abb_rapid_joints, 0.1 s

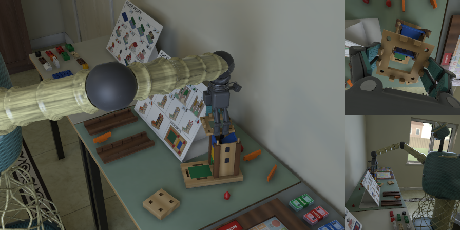R joints 125 43 43 90 -63 -70 -135, 817 -340 234, -1 1 -100, -22 -97 -1, 97. Torso joints 611. Base. Camera 217 -1400 1140, 31 75 -58, 92 -39 -2
MoveAbsJ [124.5,42.9,43.2,89.9,-63.2,-70.3,-135.2], vmax, fine, tool0;
g_MoveTo 97.4;
Set_torso [610.5];
Set_base [0.0,0.0,0.0];

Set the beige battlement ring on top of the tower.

MoveAbsJ [122.2,41.7,43.3,85.8,-63.1,-69.6,-137.4], vmax, fine, tool0;
g_MoveTo 87.8;
Set_torso [609.7];
